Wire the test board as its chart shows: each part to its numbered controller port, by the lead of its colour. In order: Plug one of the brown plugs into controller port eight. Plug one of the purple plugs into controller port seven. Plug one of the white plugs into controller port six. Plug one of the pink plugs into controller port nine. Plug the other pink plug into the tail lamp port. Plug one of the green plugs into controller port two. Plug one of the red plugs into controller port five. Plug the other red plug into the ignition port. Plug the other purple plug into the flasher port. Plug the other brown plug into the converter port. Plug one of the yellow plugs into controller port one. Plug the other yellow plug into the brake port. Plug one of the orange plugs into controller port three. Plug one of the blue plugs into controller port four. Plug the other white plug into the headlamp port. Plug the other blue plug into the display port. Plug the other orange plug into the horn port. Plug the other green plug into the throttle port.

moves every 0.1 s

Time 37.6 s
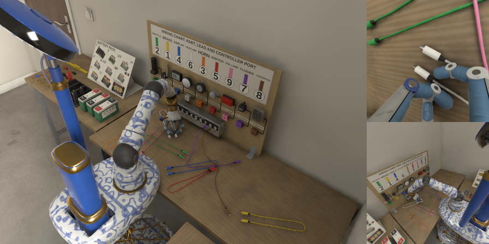C542 R486806569509588453484548586029t500528602i517510633m483509632e461702536

Ri491495502m509495502
Ri490494500m510495500
Ri489494498m511494498
Ri488493494m512493494
Rt500500501i487494492m513493493
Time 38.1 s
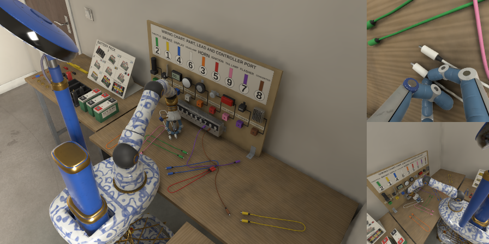C542 R486806569509588453484548586016t500529601i509503633m491504633e461702536

Ri487495492m513495492
hold
Ri487499492m513499492
hold
Rt500500499
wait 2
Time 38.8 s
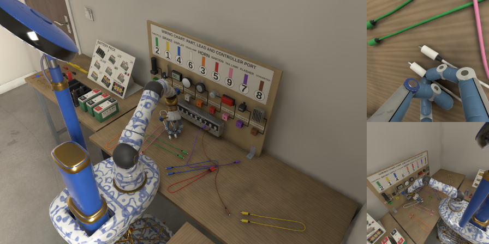C542 R486806569509588453484548586014t500529601i508500633m492500633e461702536

R500489499
R498476497500499500500
R492464490500491501500
R485459482501482503500
R477467471500474504500
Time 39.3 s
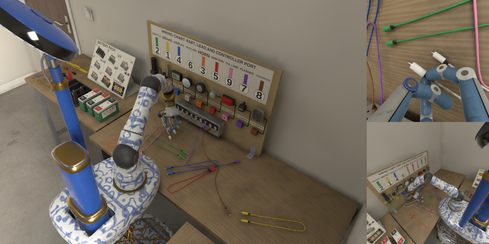C542 R483793565514588455472547584014t500529601i508500633m492500633e458689529

R471479463500469505500
R469489460499466505500
R473494459498465505500
R483494458497465505500
R496491458497465505500
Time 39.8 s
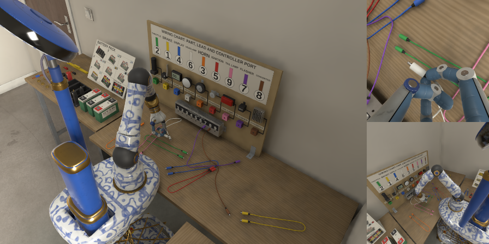C542 R470787545530590468426543552014t500528601i508501633m492500633e449669511

R513488464497465505500
R527488474496465504500
R537492492496465504500
R540498508495465503500
R539504522495465502500
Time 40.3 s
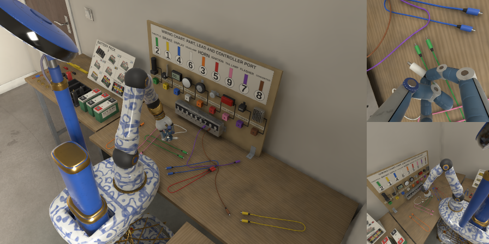C542 R484782536538591485408538493014t500529601i508501633m492500633e450661496

R536509532495465501500
R534512538496465501500
R533513541496465500500
R534514542496467499500
R533515542497470499500
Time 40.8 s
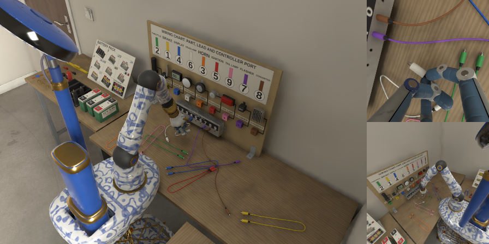C542 R502788555540592502429532437014t500528601i508501633m492500633e463668504

R530514537499478499500
R525511529500486499500
R518507521
R512505513501498499500
R506503507
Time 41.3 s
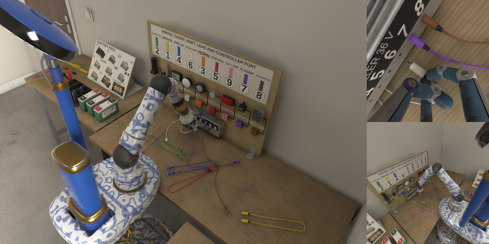C542 R514794568540591509446531422014t500529601i508501633m492500633e472677509

hold
hold
R500499500
R501499500
R504499503498501502500
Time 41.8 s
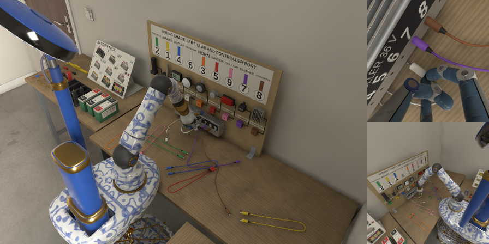C542 R515794569540591509446531422014t500529601i508501633m492500633e473678510

R506498506496501504500
R507499507497501503500
R505500505
R503500504
R503500504
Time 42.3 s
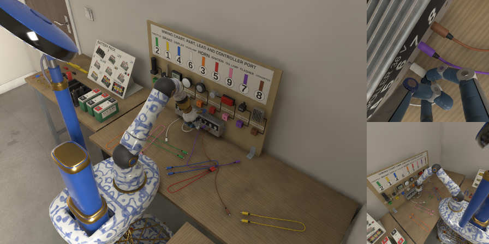C542 R518794572537593505444527422014t500529601i508502633m492501634e477681510

R502500503500500500500
hold
hold
R502498502501500499500
R503497503502499498500
R504497505504499497500
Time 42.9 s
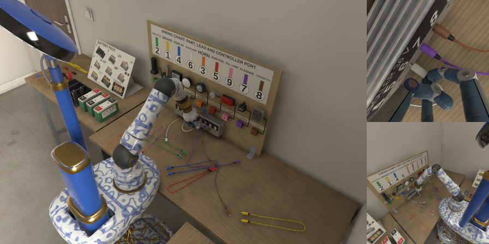C542 R518793572538592506445528422015t500529601i508504634m492503634e476681511

R506498507504499497500
R507498509505498497500
R508498510505498497500
Rt500500501
R504499506
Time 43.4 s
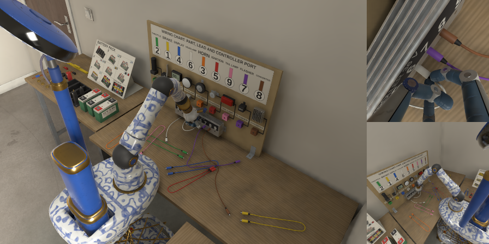C542 R520792574541590513448535422018t500529601i508508635m492508635e475680511

hold
Rt500500499
R503500504t500489513i497494497m503495497
R500498501t500461530i502497497m498497496
R495495495501501499500t500458528i507499496m492499496
